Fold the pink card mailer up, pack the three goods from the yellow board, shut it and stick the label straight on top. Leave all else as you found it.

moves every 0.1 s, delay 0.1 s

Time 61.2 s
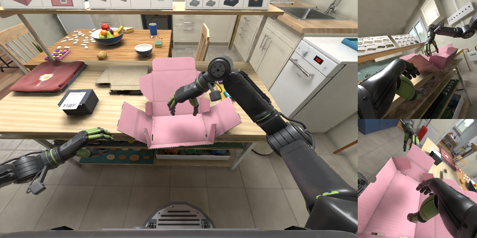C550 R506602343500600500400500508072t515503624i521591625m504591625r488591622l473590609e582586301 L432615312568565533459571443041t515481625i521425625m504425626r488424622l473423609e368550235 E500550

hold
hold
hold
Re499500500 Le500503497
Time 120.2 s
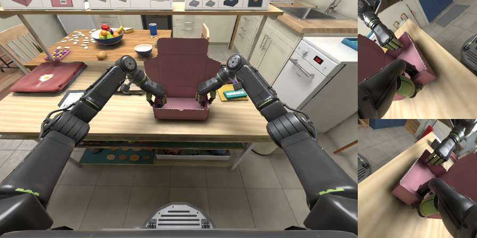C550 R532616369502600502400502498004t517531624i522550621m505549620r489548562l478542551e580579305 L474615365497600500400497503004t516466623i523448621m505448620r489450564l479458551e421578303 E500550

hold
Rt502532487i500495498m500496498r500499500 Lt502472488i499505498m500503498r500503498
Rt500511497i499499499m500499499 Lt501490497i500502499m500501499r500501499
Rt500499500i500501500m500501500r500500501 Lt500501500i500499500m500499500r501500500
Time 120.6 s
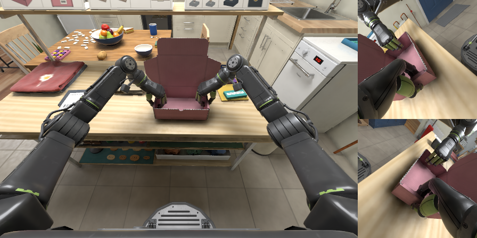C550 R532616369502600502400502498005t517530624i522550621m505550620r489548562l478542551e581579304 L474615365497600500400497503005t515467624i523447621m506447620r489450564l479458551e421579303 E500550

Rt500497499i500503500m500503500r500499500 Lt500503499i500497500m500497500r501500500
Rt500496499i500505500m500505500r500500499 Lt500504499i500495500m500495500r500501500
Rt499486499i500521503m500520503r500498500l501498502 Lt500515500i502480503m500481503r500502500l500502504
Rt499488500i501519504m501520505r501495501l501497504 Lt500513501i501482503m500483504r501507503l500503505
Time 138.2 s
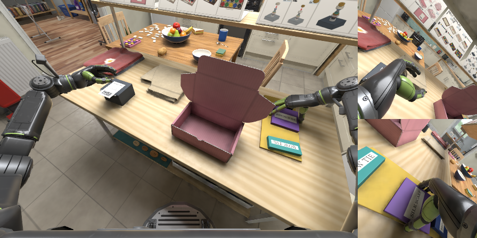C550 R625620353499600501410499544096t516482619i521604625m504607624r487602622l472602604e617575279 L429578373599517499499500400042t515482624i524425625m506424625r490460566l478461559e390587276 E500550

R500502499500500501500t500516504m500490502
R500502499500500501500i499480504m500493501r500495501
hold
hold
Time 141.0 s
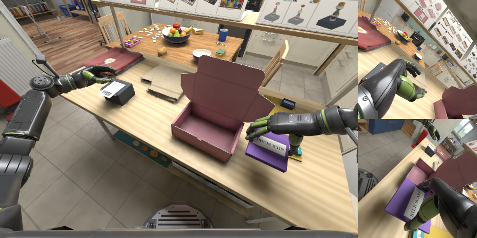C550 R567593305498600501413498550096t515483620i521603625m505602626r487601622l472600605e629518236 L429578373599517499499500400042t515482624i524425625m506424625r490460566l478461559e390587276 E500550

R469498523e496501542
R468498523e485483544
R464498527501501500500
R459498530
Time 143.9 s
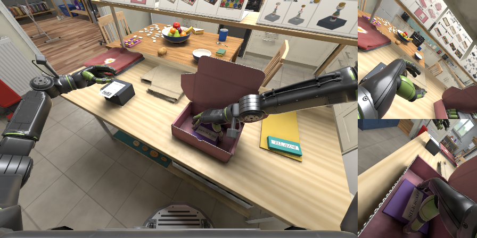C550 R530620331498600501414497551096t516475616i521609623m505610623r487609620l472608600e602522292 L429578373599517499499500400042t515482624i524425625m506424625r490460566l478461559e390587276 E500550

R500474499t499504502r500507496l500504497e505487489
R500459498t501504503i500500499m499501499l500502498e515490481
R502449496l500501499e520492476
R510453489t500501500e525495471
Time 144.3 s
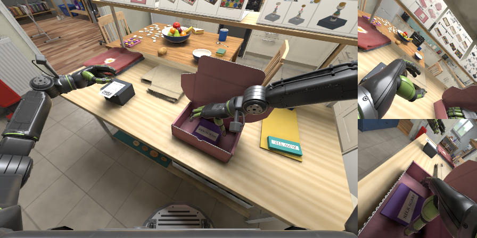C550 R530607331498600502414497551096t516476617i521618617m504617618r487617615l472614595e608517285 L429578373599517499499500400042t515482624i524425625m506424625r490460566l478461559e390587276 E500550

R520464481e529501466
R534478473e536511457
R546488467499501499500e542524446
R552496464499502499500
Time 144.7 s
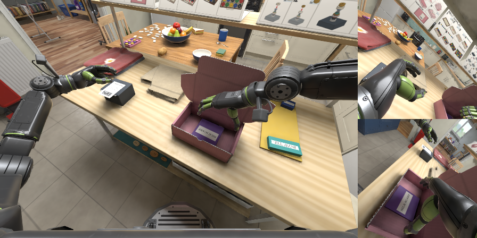C550 R541593323498600502414497551096t516477617i521617617m504617618r487617615l472614595e624521266 L429579373599517499499500400042t515482624i524425625m506424625r490460566l478461559e390587276 E500550

R553499464499502499500
R550500466499502498500
R545501469
R544502472499503498500e499586455
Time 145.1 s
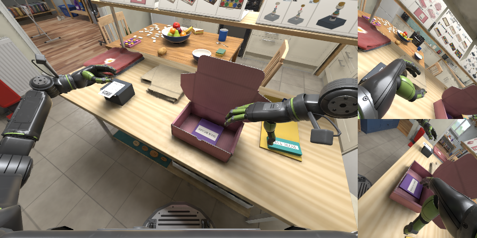C550 R562592309499600501416498554096t515477616i521617617m504617618r487617615l472614595e635552239 L429578373599517499499500400042t515482624i524425625m506424625r490460566l478461559e390587276 E500550

R550503476499509499500e487577457
R557504479498516499500
R552504488498523499500
R540504499498527499500
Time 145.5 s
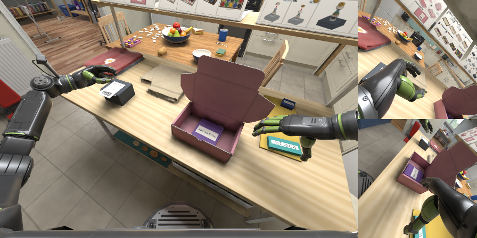C550 R584594299498600501425498567096t515477616i521617617m504617618r487617615l472614595e628581222 L429578373599517499499500400042t515482624i524425625m506424625r490460566l478461559e390587276 E500550

R529504509498530499500
R522503516499532499500
R518502519500532499500
R517502518500532499500
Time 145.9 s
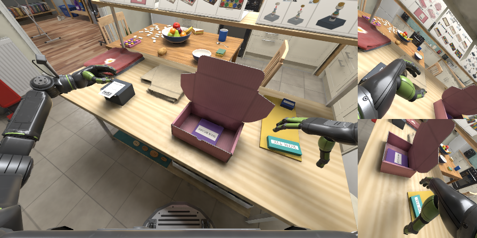C550 R595595304499600500461500592096t515477616i521617617m504617618r487617615l472614595e627583220 L429578373599517499499500400042t515482624i524425625m506424625r490460566l478461559e390587276 E500550

R516502518500532499500
R516502518500532500500
R517501518501531500500
R516501517501530499500
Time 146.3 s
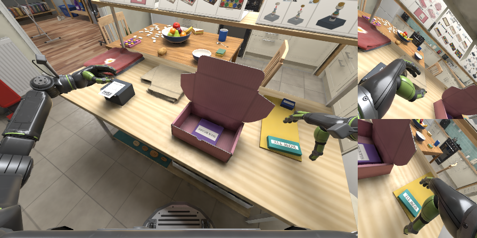C550 R602597312499600500508500600096t515477616i521617617m504617618r487617615l472614595e630577224 L429578373599517499499500400042t515482624i524425625m506424625r490460566l478461559e390587276 E500550

R510501511500519499500e508481511
R504500504500507500500e503490504
hold
hold
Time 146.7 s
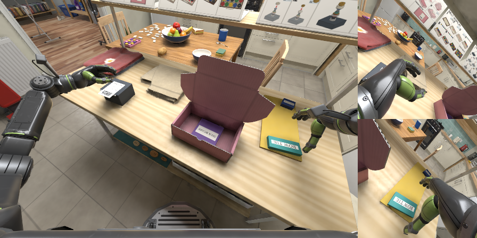C550 R606597316500600500530500595096t515477616i521617617m504617618r487617615l472614595e632572227 L429578373599517499499500400042t515482624i524425625m506424625r490460566l478461559e390587276 E500550

hold
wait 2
R499500500
hold
hold
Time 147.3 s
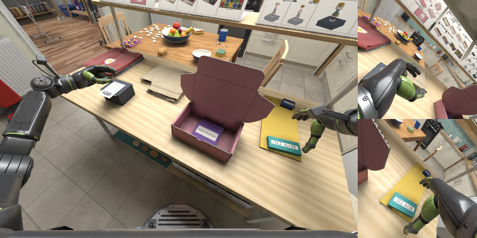C550 R606598316500600500530500595096t515477616i521617617m504617618r487617615l472614595e632572227 L429578373599517499499500400042t515482624i524425625m506424625r490460566l478461559e390587276 E500550

hold
R499509500t500507505i500491506m500490506r500490506l500491507
R498520501t500511507i500490507m500489507r500489506l500490508
R498526501i500488506m500489505r500488505l500490507
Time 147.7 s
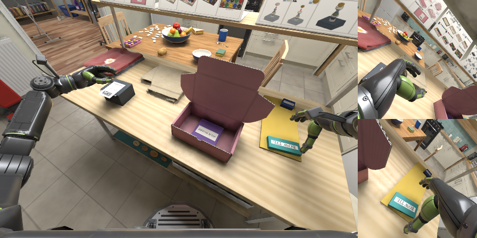C550 R605602316500600500530500595096t515482621i521611622m504610623r487610620l472607600e632573226 L429578373599517499499500400042t515482624i524425625m506424625r490460566l478461559e390587276 E500550

R498526502t500512504i500486504m500488502r500489502l500490506
R499530501t500505502i500498501m501500500r500496501l500498501
R499533500t500519504i500493502m500497501r500496500l500498501e498504494
R500526499t500505500i500496500m500495500r500496500l500498501
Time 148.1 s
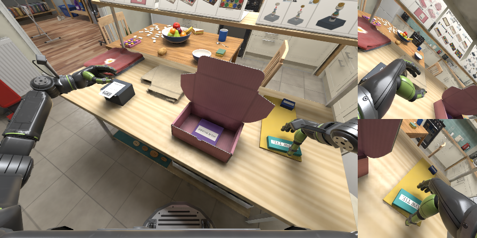C550 R605615317500600500530500595093t515495625i521602626m504604625r487601622l472599605e631575224 L429578373599517499499500400042t515482624i524425625m506424625r490460566l478461559e390587276 E500550

R500516499t500510502i500489501m500491500l500499501
R500507500t500495498i500500499m500497500
R500502500t500503500i500498500m500498500
Rt500515500i500493500m500496500
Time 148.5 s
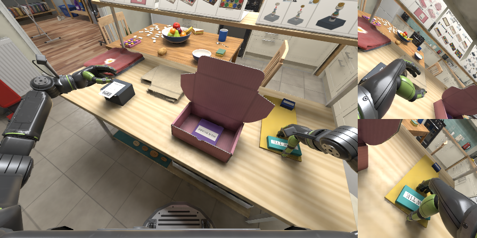C550 R605620317500600500530500595080t515500626i521595626m504596625r487597622l472598606e631576224 L429578373599517499499500400042t515482624i524425625m506424625r490460566l478461559e390587276 E500550

Rt500515501i500492501m500496500
Rt500491498i500498499m500494500r500495500l500498501
Ri500492499m500488500r500488500l500493503
Rm500488500r500488500l500492503
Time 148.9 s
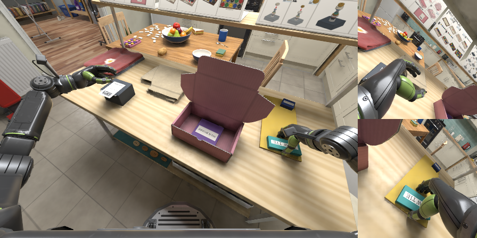C550 R605620317500600500530500595073t515500625i521587626m504590625r487591622l472595607e631576224 L429578373599517499499500400042t515482624i524425625m506424625r490460566l478461559e390587276 E500550

Ri500489500m500488500r500488500l500490502
Ri500488500m500488500r500488500l500487501
Ri500489500m500488500r500488500l500488500
Ri500495500m500488500r500495500l500489500
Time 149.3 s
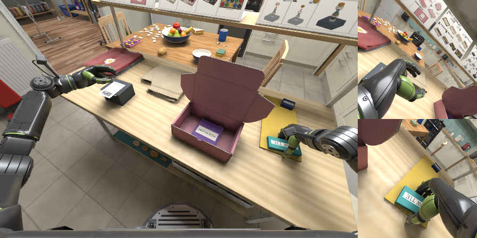C550 R605620317500600501530499595065t515495624i521575626m504576625r487575622l472579609e631576224 L429578373599517499499500400042t515482624i524425625m506424625r490460566l478461559e390587276 E500550

Ri500494500m500495500r500494500l500496500
Rt500506501i500496499m500500499l500496500
Rt500515501i500492498m500499499
Rt500522501i500488498m500497499
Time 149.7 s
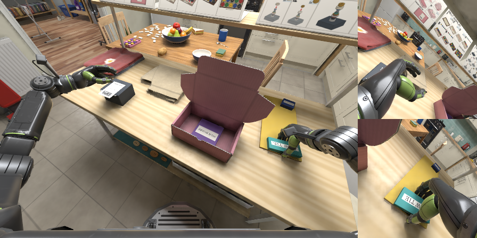C550 R605620317500600501530499595055t515501625i521572625m504571625r487570622l472573609e631576224 L429578373599517499499500400042t515482624i524425625m506424625r490460566l478461559e390587276 E500550

Rt501520500i500489498m500496499r500497500l500496500
Rt500518499i500489498m500494499r500496499l500495500
Ri500488497r501495499l500495500
Rt500517499i500487497m500493498
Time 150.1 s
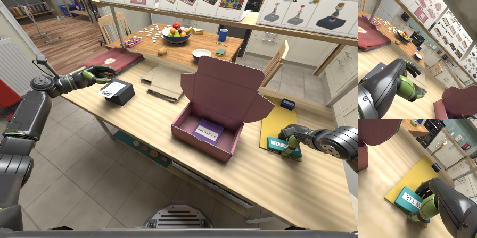C550 R605620317500600501530499595050t516505625i521570625m504570625r488569622l472567609e631576224 L429578373599517499499500400042t515482624i524425625m506424625r490460566l478461559e390587276 E500550

hold
Ri499488498m500494499r500496499
R499500498
hold
hold
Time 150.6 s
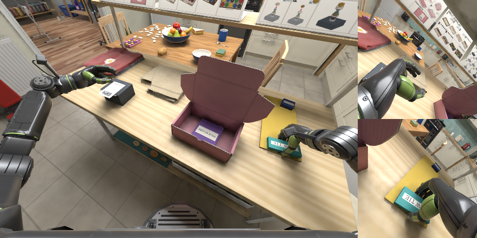C550 R605620317500600501530499595049t516505625i521569625m504569625r487569622l472567609e631576224 L429578373599517499499500400042t515482624i524425625m506424625r490460566l478461559e390587276 E500550

Rt499519499i500489497
hold
R500500498
R500493498
R500484498
R500472500
R499464499500499500500
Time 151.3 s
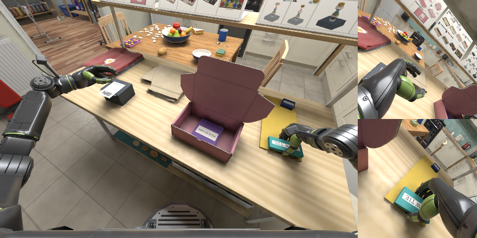C550 R605615317500600500530500595049t516505625i521569625m504569625r487568622l472567609e631575224 L429578373599517499499500400042t515482624i524425625m506424625r490460566l478461559e390587276 E500550

R495466493500494500500t498519499
R491474488500487499500
R487482484500478500500
R485488481499471500500
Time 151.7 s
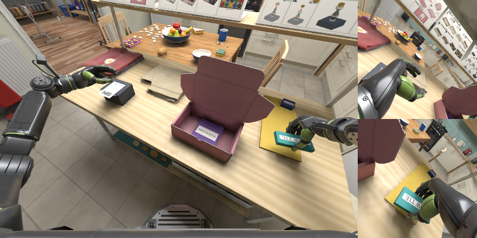C550 R602603314500600500517499599049t515504625i521569625m504569625r487568622l472566609e630578222 L429578373599517499499500400042t515482624i524425625m506424625r490460566l478461559e390587276 E500550

R485490480500468500500
R485490480500467500500
R485491481500467500500e498502494
R485491481500467500500
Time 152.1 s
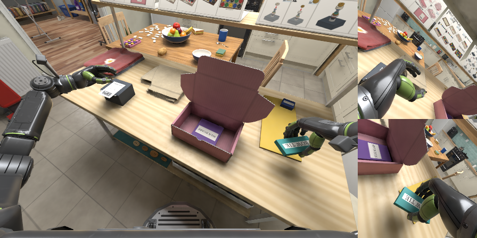C550 R596598305500600500469500595049t515504625i521569625m504569625r487568622l472566609e628581218 L429578373599517499499500400042t515482624i524425625m506424625r490460566l478461559e390587276 E500550

R485490481499468500500
R482490484499469500500
R467492498500473500500
R451494514500478500500
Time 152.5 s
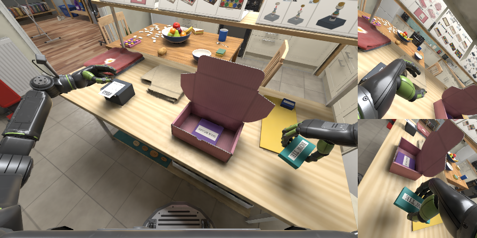C550 R588594298500600500430500571049t515504625i521569625m504569625r487568622l472566609e630578222 L429578374599517499499500400042t515482624i524425625m506424625r490460566l478461559e390587277 E500550

R446496522499484500500
R449497525500489500500
R452498527501494500500
R453499529e488416556
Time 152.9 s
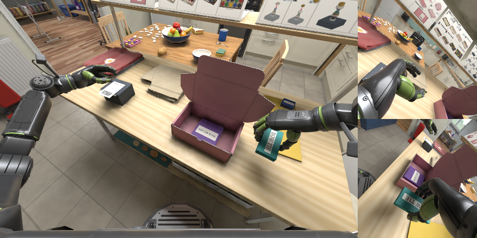C550 R566593308501600500416501553049t515504625i521569625m504569625r487568622l472566609e635545243 L429578373599517499499500400042t515482624i524425625m506424625r490460566l478461559e390587276 E500550

R453499530500500501500
R452499530500499502500
R453499530
R454500529501499501500
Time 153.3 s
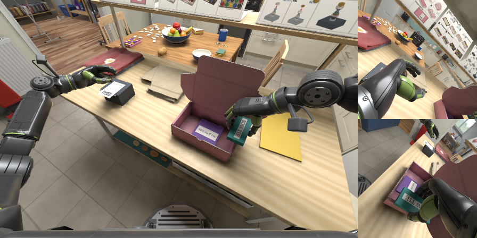C550 R546593320501600499414501552049t515504625i521569625m504569625r487568622l472566609e622520268 L429578373599517499499500400042t515482624i524425625m506424625r490460566l478461559e390587276 E500550

R460508526
R468517522
R482525514
R494530505m501494498r500497499
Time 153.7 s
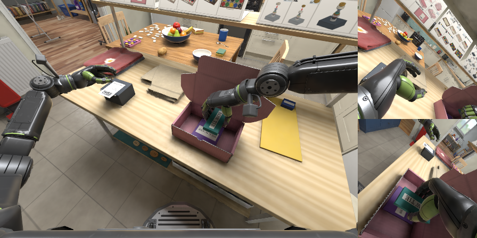C550 R530598331501600499414501551049t515504625i521569625m504569625r487568622l472566609e608516284 L429578373599517499499500400042t515482624i524425625m506424625r490460566l478461559e390587276 E500550

R501532500
R502531499e491509514
R501526500e496513512
R500520500e502517508
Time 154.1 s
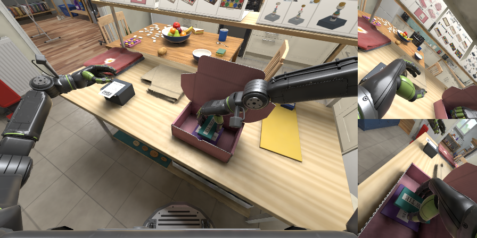C550 R530612331501600500414501551049t515504625i521569625m504569625r487568622l472566609e604520290 L429578373599517499499500400042t515482624i524425625m506424625r490460566l478461559e390587276 E500550

R500510500
R501503499
hold
hold
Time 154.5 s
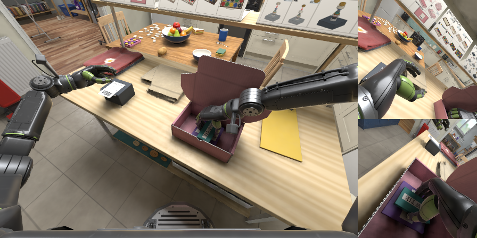C550 R530616331500600500414500551049t515504625i521569625m504569625r487568622l472566609e605523291 L429578373599517499499500400042t515482624i524425625m506424625r490460566l478461559e390587276 E500550

hold
R501499499
R501500499t500511500i500495499m500497499r500499500
R501501499t500501500i500499500m500499500r500499500
R501502499t500498500i500502500m500502500r500502500l500502500
Rt500497500i500504500m500504500r500504500l500505500
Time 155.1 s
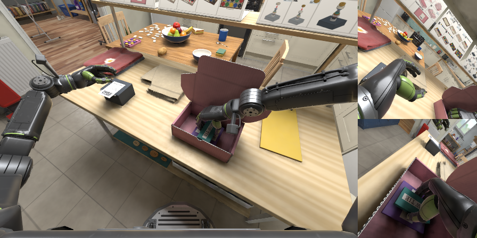C550 R530617331500600500414500551052t515502624i521569625m504569625r487569622l472567609e605523291 L429578373599517499499500400042t515482624i524425625m506424625r490460566l478461559e390587276 E500550

Rt500492500i500515500m500512500r500510500l500513500
R500499499t500486498i500526500m500526500r500521501l500529497
R500493499t500492499m500521500r501518501l499524497
R500482499t500499500m500514499r500517499l501514497
